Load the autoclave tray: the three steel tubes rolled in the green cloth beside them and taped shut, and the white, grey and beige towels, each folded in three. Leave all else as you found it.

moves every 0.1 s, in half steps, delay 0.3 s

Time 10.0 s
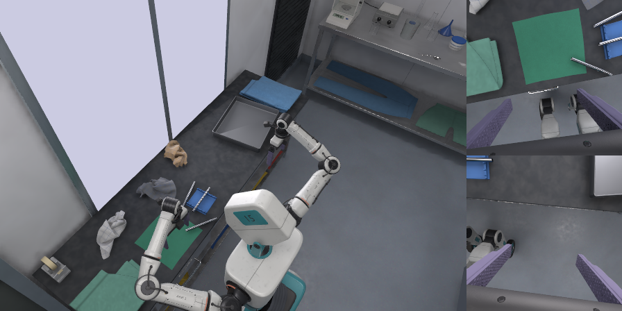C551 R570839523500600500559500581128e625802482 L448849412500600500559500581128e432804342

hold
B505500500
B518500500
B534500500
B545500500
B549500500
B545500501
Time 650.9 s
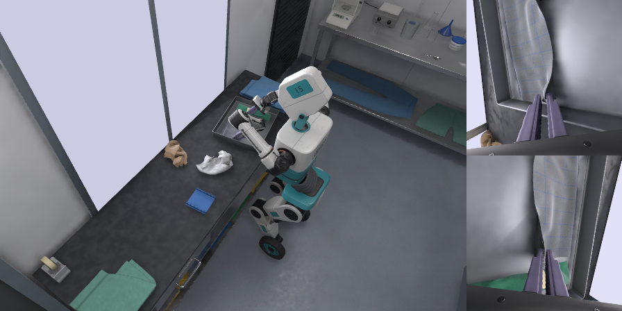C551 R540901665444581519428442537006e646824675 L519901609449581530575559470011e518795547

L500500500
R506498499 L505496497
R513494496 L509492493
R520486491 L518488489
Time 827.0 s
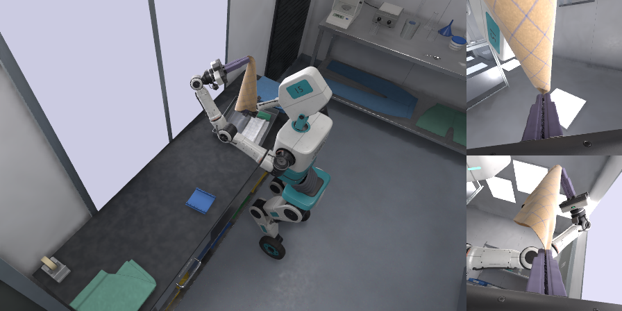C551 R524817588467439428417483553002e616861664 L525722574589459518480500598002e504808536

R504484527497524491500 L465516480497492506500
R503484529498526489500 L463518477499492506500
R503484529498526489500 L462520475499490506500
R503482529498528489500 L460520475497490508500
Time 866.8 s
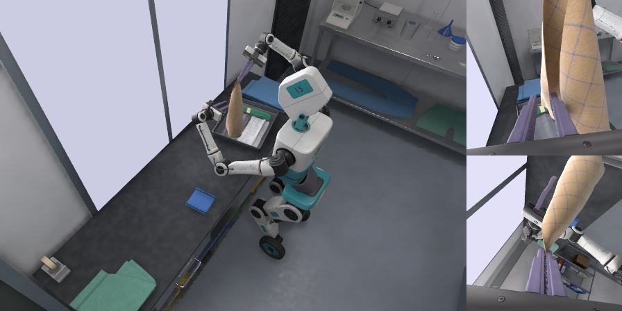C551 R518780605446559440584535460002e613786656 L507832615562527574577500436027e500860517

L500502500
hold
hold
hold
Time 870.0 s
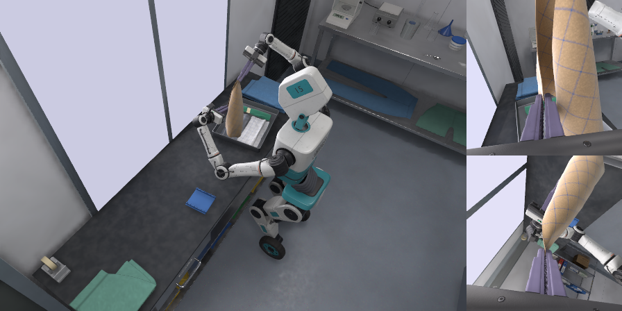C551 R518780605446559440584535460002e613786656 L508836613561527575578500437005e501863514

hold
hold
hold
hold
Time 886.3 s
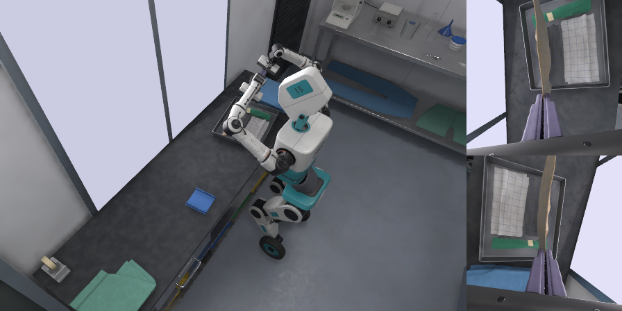C551 R551829665466594507416466542002e638805671 L525832609473594522587534464002e510790531

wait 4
R500506500 L500506500
R500512500 L500512500
R500518500 L500518500
R500522500 L500522500
R500524500 L500524500
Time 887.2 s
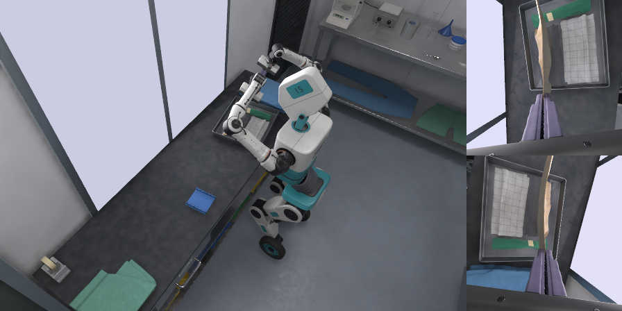C551 R551830664466594507416466542002e638805671 L525832609473594522587534464002e510791531

R498524502 L500524500
R498524502 L498524500
R500526500 L498524500
R500524500 L500524500
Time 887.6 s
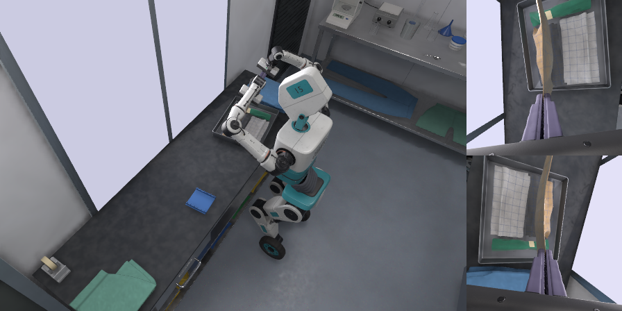C551 R551834664466594507416466542002e639808672 L525837609473594522587534464002e508793531

R500524500 L500524502
R498526502 L498526502
R498528502e508504501 L498528502e494506497
R498526502 L498526502
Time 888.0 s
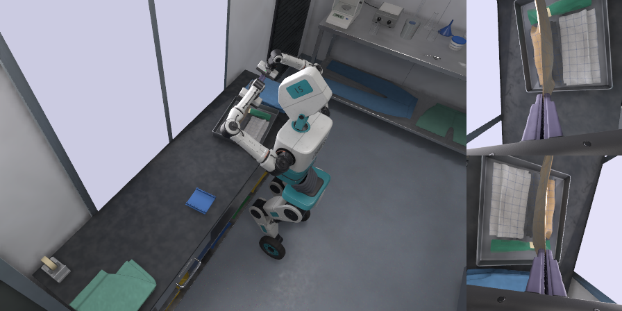C551 R551840665466594507416466542002e640810673 L525842609473594522587534464002e507795531

R498522502 L498522500
R498518502 L498518500
R498514500 L498514502
hold
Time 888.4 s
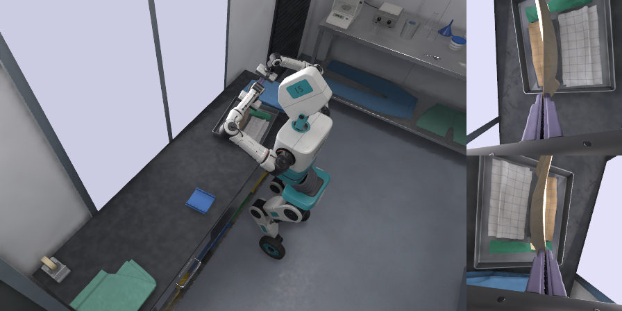C551 R550845665466594507416466542002e642812673 L525848609473594522587534464002e506797531

R500502500 L500502500
hold
hold
hold
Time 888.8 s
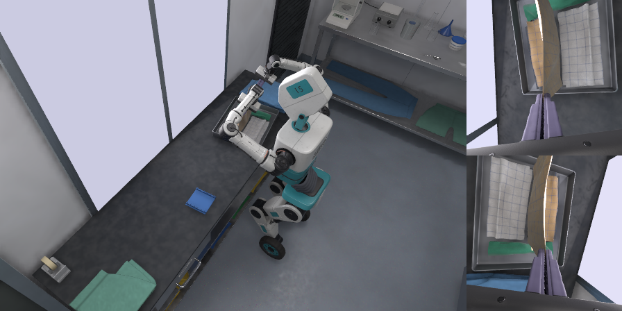C551 R550848665466594507416466542002e642813673 L524851609473594522587534464002e505799531

hold
hold
hold
hold
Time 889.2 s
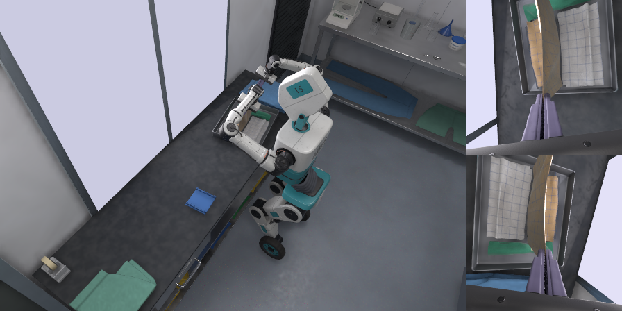C551 R550848665466594507416466542002e642813673 L524851609473594522587534464002e505799531

R495502503 L493502503
R489506506 L489506504
R485510508 L485510508
R483510507 L482510509
R482512509 L480510509
R480512509 L480512509
R478512510 L480514511
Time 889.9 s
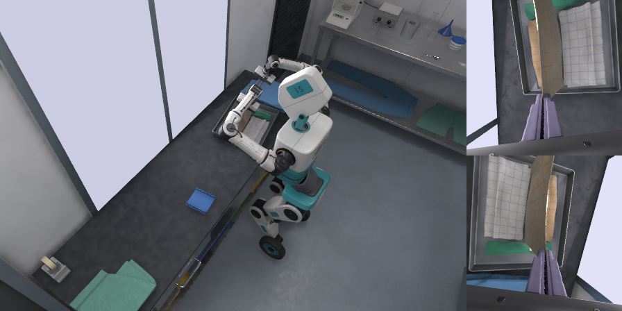C551 R548850666466594507416466541002e640813674 L522852610473594522587534464002e505800531

R478514510 L478514510
R478516512 L478516510
R476518510 L476518512
R474520512 L473520514
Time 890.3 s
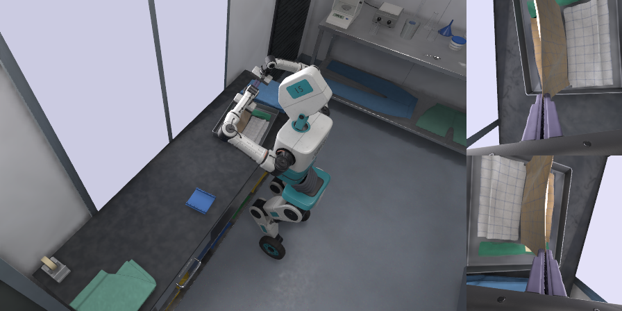C551 R544852668466594506416466542002e637814674 L518855612473594522587533464002e504802531

R473524514 L473522514
R473526514 L473524514
R473526514 L471526513
R471528513 L471528513
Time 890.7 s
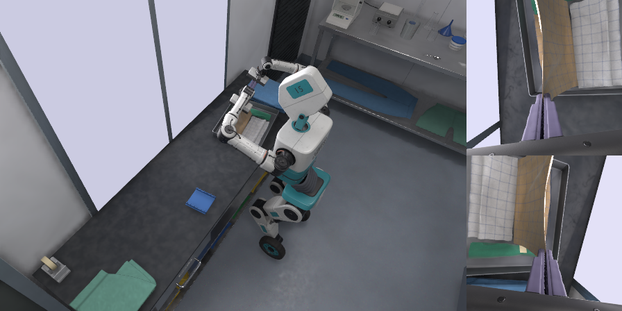C551 R538856670466594506416466542002e633815673 L513858615473594522587533464002e503805531

R471530513 L474532512
R473532514e482504497 L473532514502500502500e498512502
R475534514 L473532514
R476530512502500502500 L476530512
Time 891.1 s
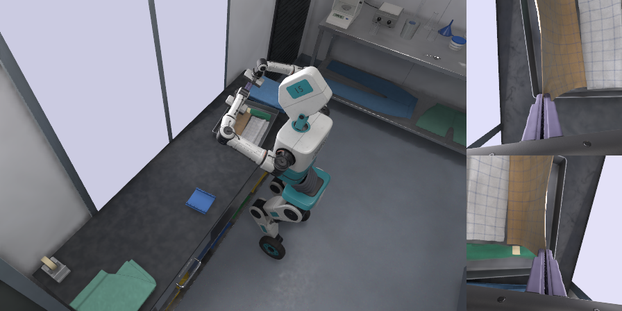C551 R532862673466594506415466542002e628818673 L507864618473594522587533464002e502809532

R478530510 L478530510
R480526511 L478528510
R480526509 L480526509
R483522507 L485522508
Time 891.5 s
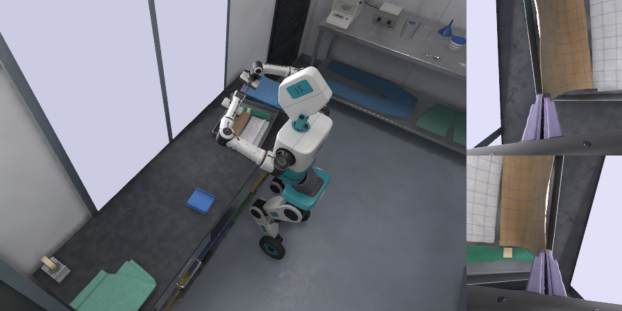C551 R526869676466594507416466541002e624819672 L501871620472594522587534464002e501812533

R489516506 L489516506
R493508503 L493508503
hold
hold
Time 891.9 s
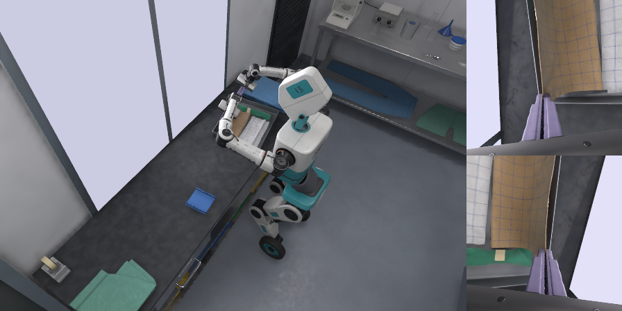C551 R522875678465594507416466542002e620822672 L496877622472594522587534464002e501816533

hold
hold
hold
hold
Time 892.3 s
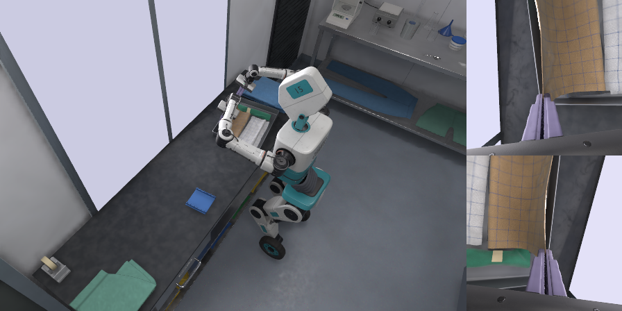C551 R521876678465593507416465541002e620822672 L496878622472593522587534464002e501816534

R500504500 L502502500
R500510500 L502506500
R500514500502500502500 L502508498500500502500
R500514500 L505508497502500502500
R504514499502500502500 L507510497502498502500
R509512497502500502500 L509510495502498502500
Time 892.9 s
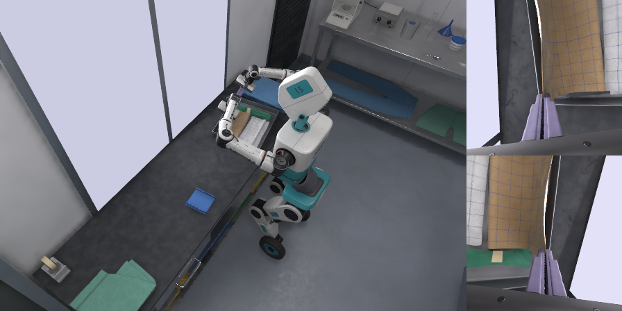C551 R521877678465593507416465541002e620823672 L496879622472593522587534464002e501816534

R513510494501500504500 L515510494501500504500
R518508491501500504500 L520510491501500504500
R522510490501500504500 L520510489503500505500
R524512490501500504500 L520512489503500505500
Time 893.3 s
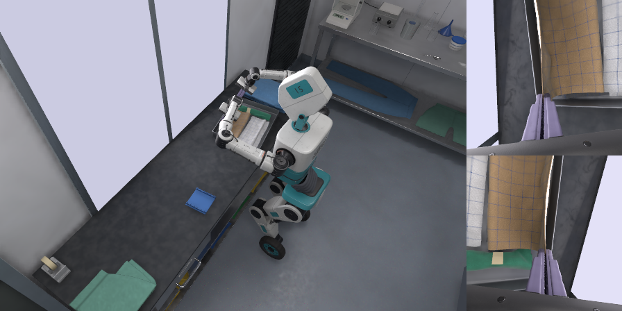C551 R523880678463592509417463541002e622824673 L498881622470593523586537465002e500817533

R522514488501500506500 L522514490503500507500e500496500
R522516490503502507500 L522516490503498507500e502494502
R524520488503502507500 L524518488503498507500
R527522486503500509500 L527522486503500509500
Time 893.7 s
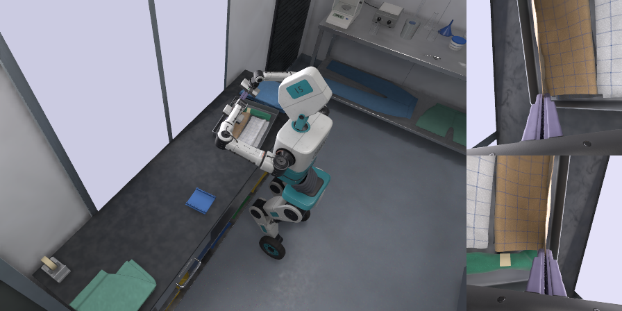C551 R527882676459591510418459541002e629826674 L502883619466591525585541465002e500818532

R526522488505500509500 L526522488503500509500
R526522488505500509500 L526524488503498509500
R526526488505500507500 L527526486503498509500
R529528487507500507500 L529526487502500511500
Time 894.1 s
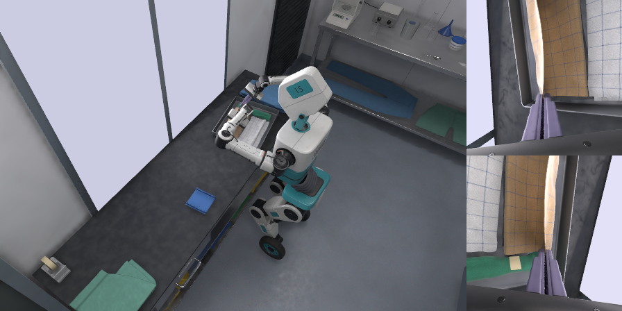C551 R533886673454588512422453541002e637828675 L508888617461588527582547467002e500817533

R527526486507500507500 L527526486502500511500
R524524490505502507500 L522524490503500509500
R517522493503502505500 L515520492501500506500
R511516494503500505500 L511516494501500504500
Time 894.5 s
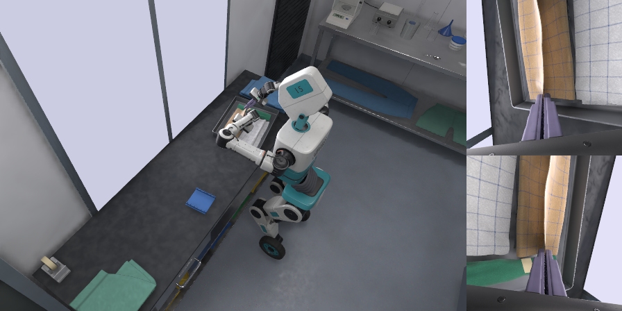C551 R539892670449584516425447539002e646831675 L514893614454584528579553469002e501819535

R509514495 L509514495
R507512497501500504500 L507512497502500502500
R504510499 L505510497
R504508499 L505508497502500502500
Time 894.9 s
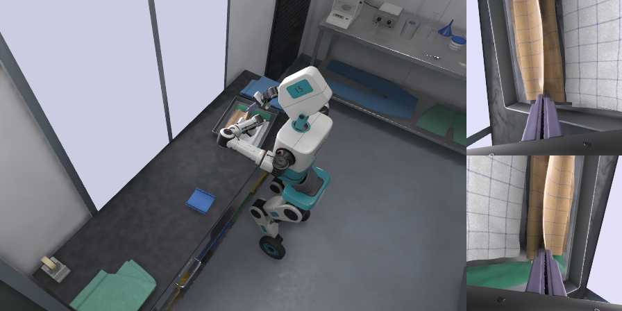C551 R543896669446582519427443538002e651833674 L517897613450582529576557470002e502822538

hold
hold
hold
hold
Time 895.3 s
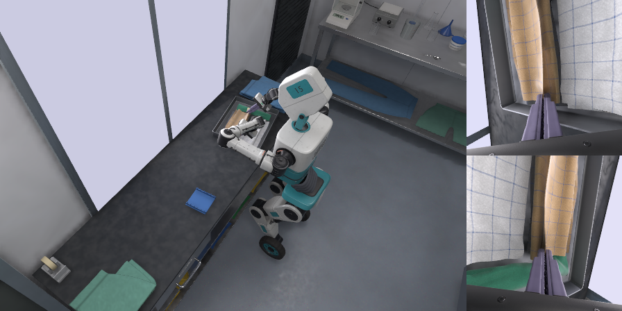C551 R543898668445581519428442537002e653834674 L518899612449581530575559470002e503823539

R498498502500500500514 L498498502500498500514
R497498504500500500509 L496498501500498500509
R495496503 L496496501
R496496501502500502514 L493496503
R496496501 L495496503500500500505
R498498502500500500500 L498498502
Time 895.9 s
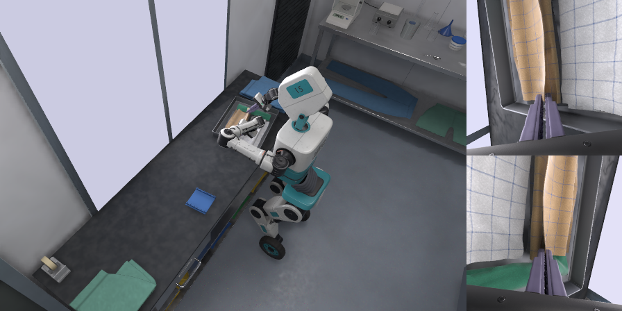C551 R543898669445581519428442538002e653834674 L518899612449581530576558471016e503823540

hold
hold
R505498497 L505496497
R511492494 L511492494
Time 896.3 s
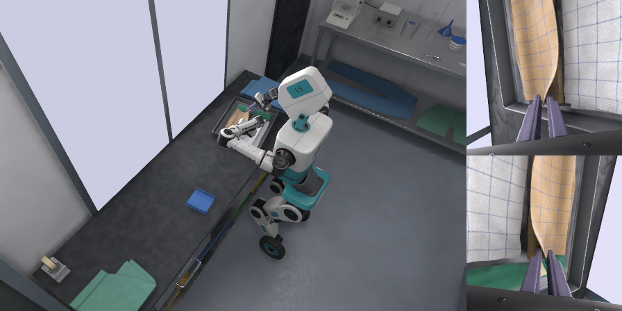C551 R542897669444581520428441537011e653834674 L517898613449581530576558471016e503823539

R519486493 L518486489
R526482490 L523482486e505484505
R528478489 L527478484
R526474488 L527474486
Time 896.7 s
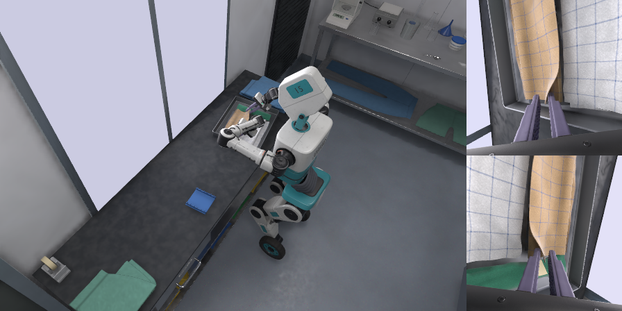C551 R543896668444581519428441537016e654834674 L518897612449581530576559471016e503822539

R522472492 L520474489
R515472494500500498506 L514472492498500500506
R507470497499500496500 L507470495498500498500
R500468498497500493512e491482503 L502466500497502493512e499492494
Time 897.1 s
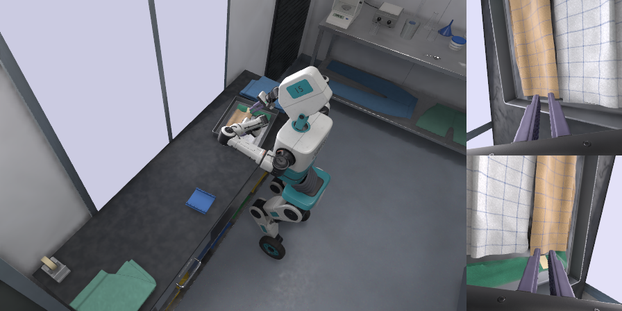C551 R549892666444580520428441537016e659832673 L523893609449581530576559471016e504819540

R498464500493500491500e483478505 L500462500496502489500e495480483
R500460502492498486518 L498460500494500487506e494474479
R500460500492498485500 L498460500492500486500
R498460500494498485506 L500462500492502485506
